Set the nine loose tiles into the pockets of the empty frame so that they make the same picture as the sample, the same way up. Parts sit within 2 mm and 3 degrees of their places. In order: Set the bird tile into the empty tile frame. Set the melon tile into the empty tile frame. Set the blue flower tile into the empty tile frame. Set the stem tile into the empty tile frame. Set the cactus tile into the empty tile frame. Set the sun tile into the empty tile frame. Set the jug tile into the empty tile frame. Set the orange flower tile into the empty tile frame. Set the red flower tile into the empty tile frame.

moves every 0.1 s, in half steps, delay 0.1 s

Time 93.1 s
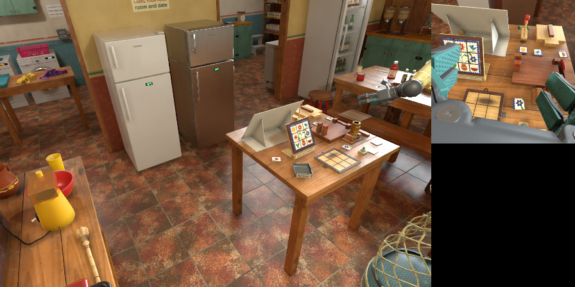C533 R704658591447554566584525548112e833573598

hold
R500496500
R500486500e500488500
R500474500e498474501
R499462498e498460501
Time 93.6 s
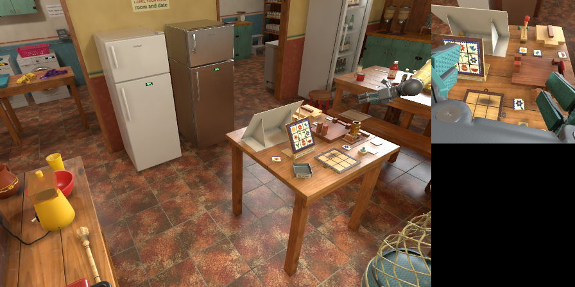C533 R704655591447554566584525547112e833570598

R499454498e501454497
R499446498e504452495
R500452500e503456498
R500458500e502458499
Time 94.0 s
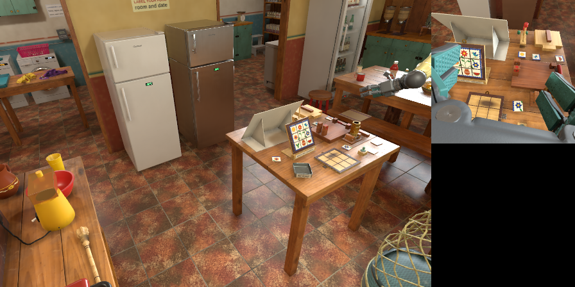C533 R704644591447554566584525548112e834560597

R500460500e500458500
R500458500e500458500
R499458498e500458500
R499458498e500460500
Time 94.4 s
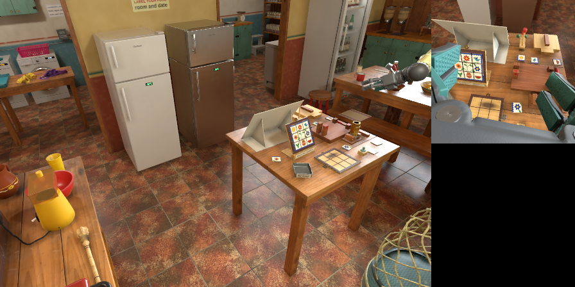C533 R704634591447554566584525548112e834551597

R500460500e500460500
R500462500e498460501
R500458500e500458500
R499458498e500458500
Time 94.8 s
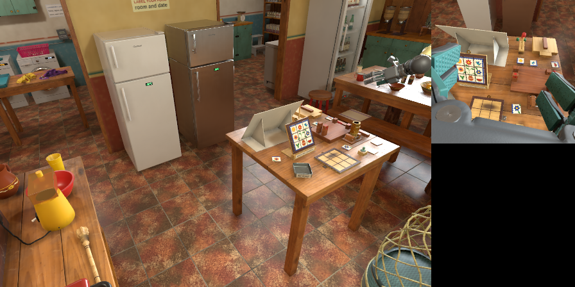C533 R704626591447554566584525548112e834542597

R499458498e500458500
R500466500e497462502
R498476501e494470506
R500490500e494486506
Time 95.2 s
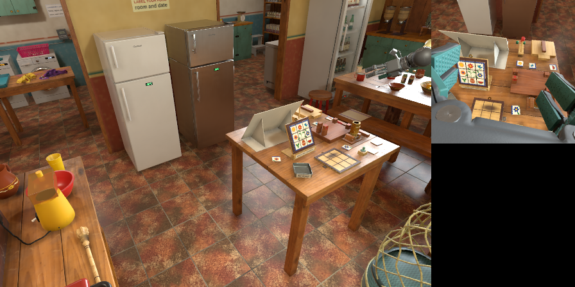C533 R704619591447554566584525547112e833534598

R500498500
hold
hold
hold
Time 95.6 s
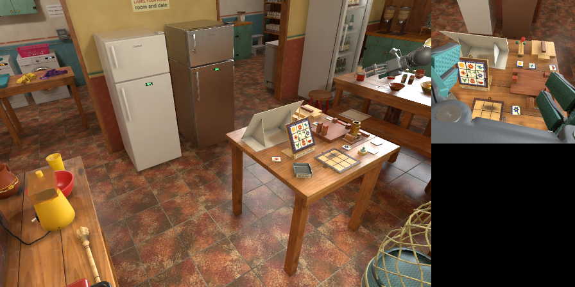C533 R704619591447554566584525547112e833534598

hold
B506500509
B517500525
R493502504 B529501541
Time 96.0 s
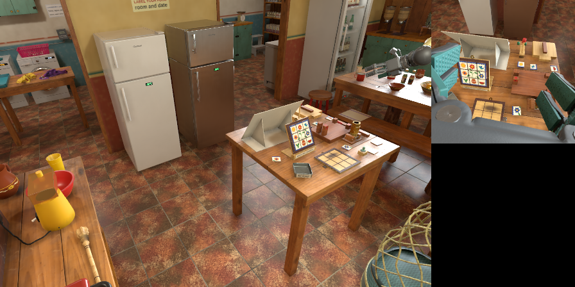C533 R700618590445553564583525550112e828534602

B538502554
B543502561
R496500497 B544502562
B540502557
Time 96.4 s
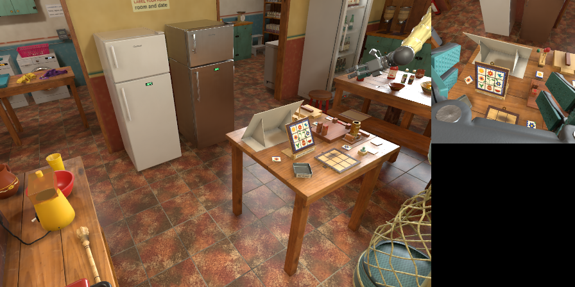C533 R671619590435554553573525564112e796534622

B532502546
B521501529
hold
R510494497
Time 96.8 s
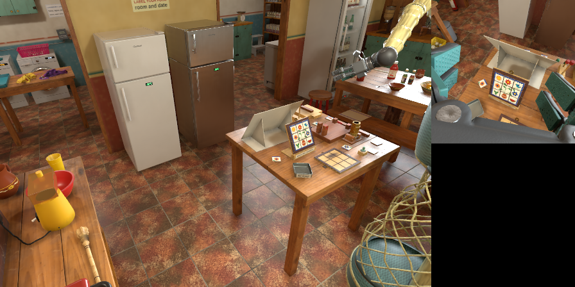C533 R655619586430554547567525570112e777534630

hold
hold
hold
hold
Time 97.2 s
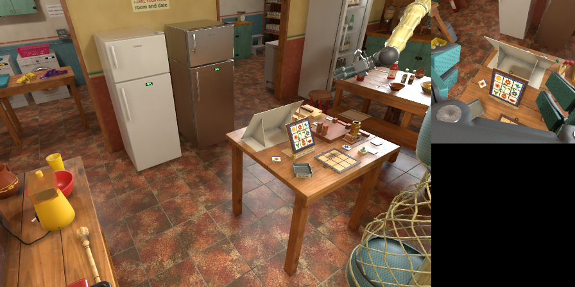C533 R656619587430554547567525570112e778534630

hold
hold
hold
hold
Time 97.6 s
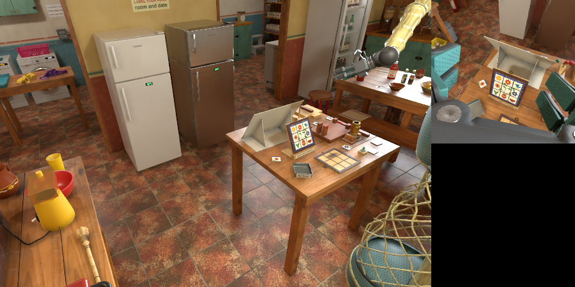C533 R657619586430554547567525570112e778534630

hold
R501500497498500501500
R503504496495502498500
R503512496490502499500
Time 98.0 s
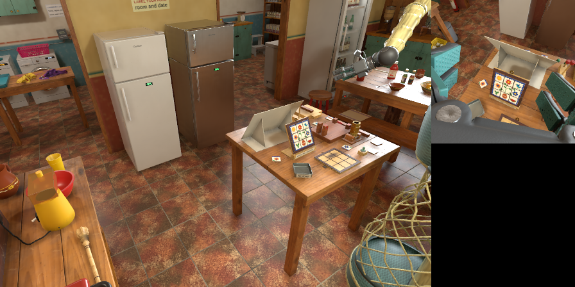C533 R657619586431555547567526569112e778534631

R502518495485502497500e504506507
R504522491478504498500e504506507
R507524487474506499500e505508509
R509528483470508496500e503514514
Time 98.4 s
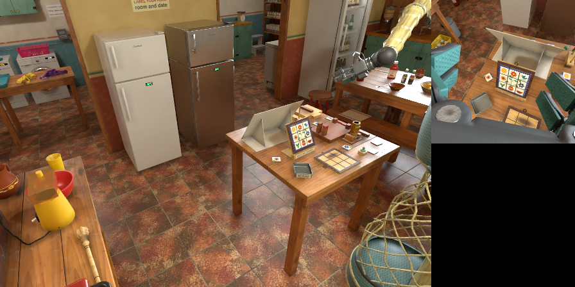C533 R658624584433562540570535563112e778536632

R508532482465510494500e505518518
R508534477458512494500e506520519
R509534472453514494500e507522521
R511532466449516494500e510522522
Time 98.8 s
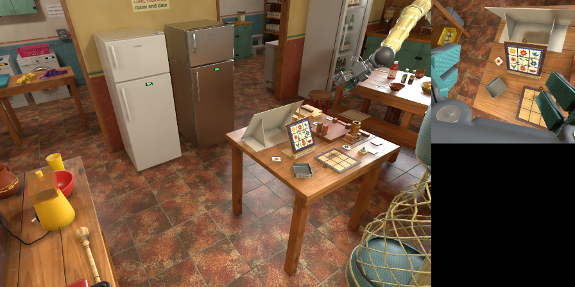C533 R660632578439576523577550539112e779540636

R512530461444518495500e512526525
R511526457440520495500e513530527
R509520454436522492500e513532527
R508512452433526491500e514534529
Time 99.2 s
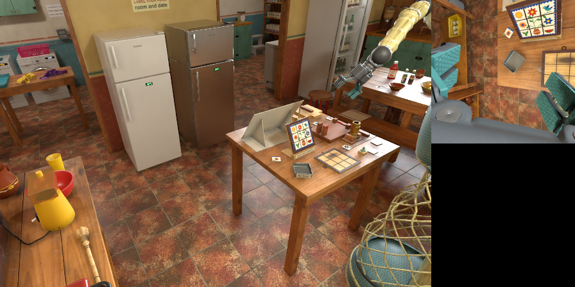C533 R662637570444583500582556507112e781546641

R504502450428530490500e515536531
R499494450423532490500e516540532
R495484455421534489500e519542533
R489472460420536488500e519546533
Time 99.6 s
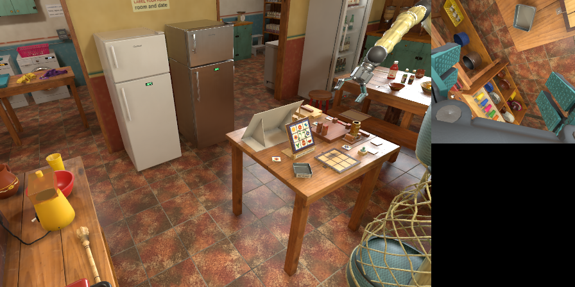C533 R661635559445576465580536453112e784553647

R484460468417540487500e519548533
R477452479413542484500e520552535
R470444492411544484500
R465440508409546485500
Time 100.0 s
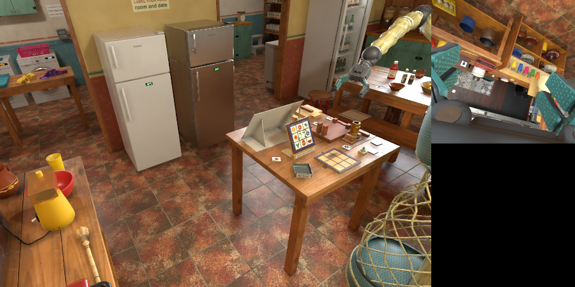C533 R657626555439557445563493423112e788562653

R460436527409548485500
R456436548408550483500
R454440565405550482500
R453448584405550482500
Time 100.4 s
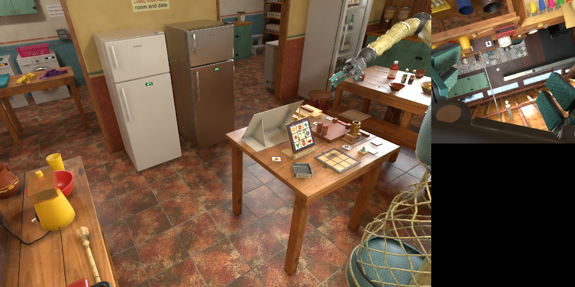C533 R648612564422526442529434431112e793572659

R456460605405552482500e527554524
R458474622406554484500e526554522
R465488634408554483500e528554521
R474506643409554485500e527552519
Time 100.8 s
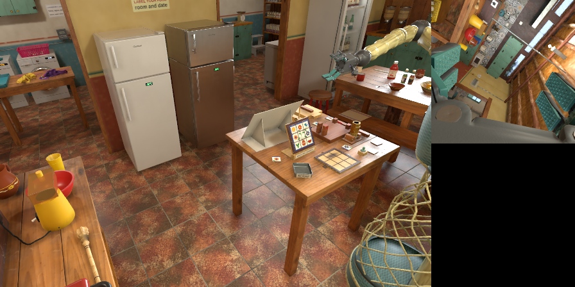C533 R639606589406505466500401486112e799583663

R484524651412556485500e528550517
R496540653413558484500e529550516
R509556651416558485500e527546512
R522570646420558488500
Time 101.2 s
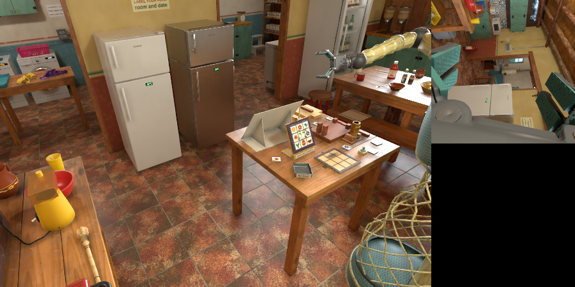C533 R639616626401508509498418557112e805593666

R532584638424558487500
R542592628428558485500
R554600617432558485500
R564604602437558485500e524536505
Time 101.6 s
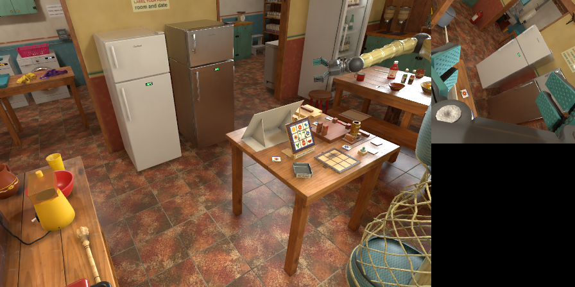C533 R649636652413530539524456587112e812601668

R571606586439556486500e524540505
R575602573444556486500
R576600558450552484500
R578596546454550484500
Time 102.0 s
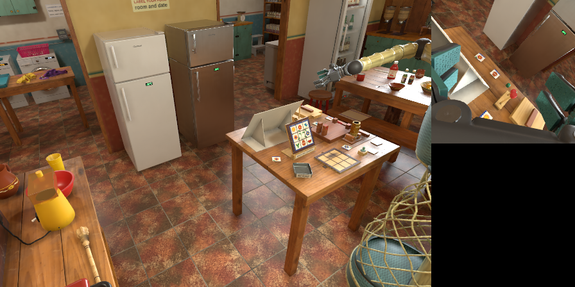C533 R663655666432553551551485584112e817608669

R579588534459548484500e522526502
R577580523463544484500e519526501
R575574515468540484500e519522501
R569562509471538484500e512518500
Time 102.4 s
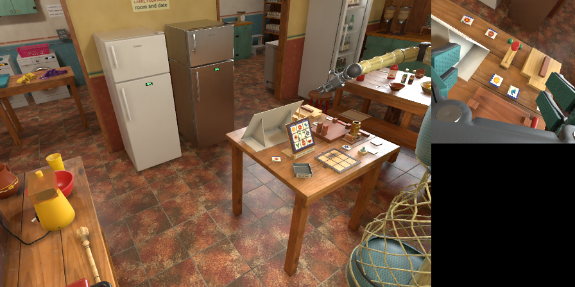C533 R680673671456573551575500566112e822614669

R564554503473534485500
R557546500476530486500
R549540498482526487500
R542532497485520490500
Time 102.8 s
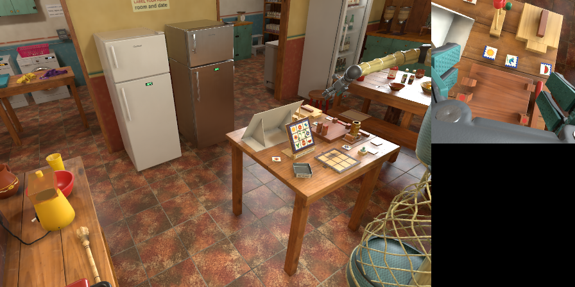C533 R694684672476586545589502545112e825617669

R535526497488516491500
R528518496491514491500e504510500
R518512495493510495500
R510506497495504496500
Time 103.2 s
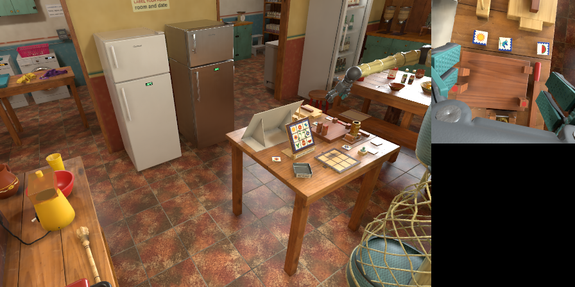C533 R699688671483589541593501537112e827619668

hold
hold
R499500498
hold
R498502501
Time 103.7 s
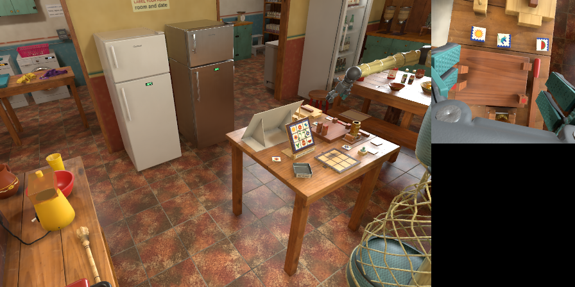C533 R700688671484590541593500537112e826618668

R496512509
R491526521499496503500
R483550539497490504500
R477570557497486504492
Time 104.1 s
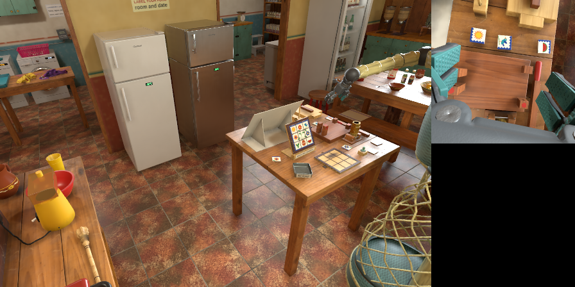C533 R698694676481590539592501540112e826621669

R474584567499484503500
R473586570501484502466e484544500
R473586570503486501500
R475586569504488500500
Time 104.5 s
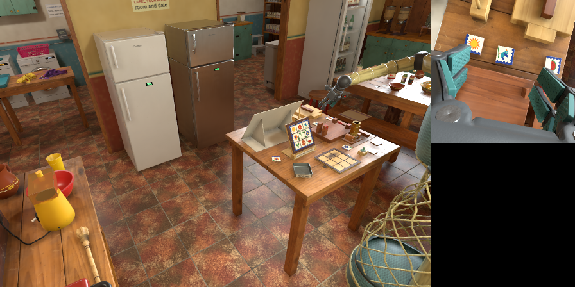C533 R692712691477590536587502550076e822629669

R474586565504488500500
R476582559503488501500
R486570540
R494550517503498501500
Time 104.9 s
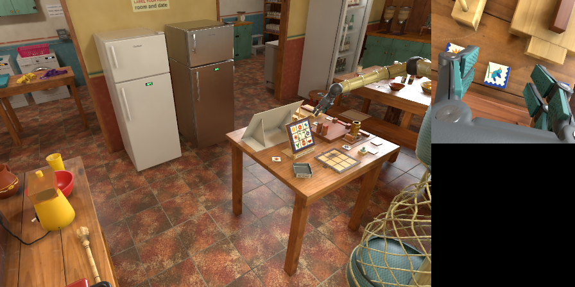C533 R688730703475590536583501556076e815636669

R497526504e495518498
R499508498e502512499
hold
hold
